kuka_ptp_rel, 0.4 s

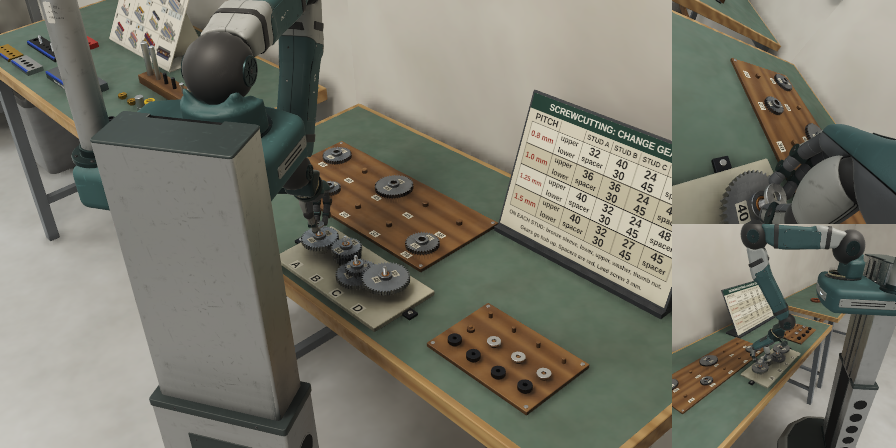R joints -1 80 128 -66 0, 384 23 78, 2 0 -100, 100 2 2, 16, tips 16 30 124, 24 62 125, 5 61 125. Torso joints 980. Base. Camera -1077 -696 1173, 75 35 -56, 36 -93 -9

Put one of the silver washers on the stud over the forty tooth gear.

PTP_REL {A1 -0.09, A2 0.85, A3 -0.78, A4 -0.07, A5 0.07}
GRIP(1.2)
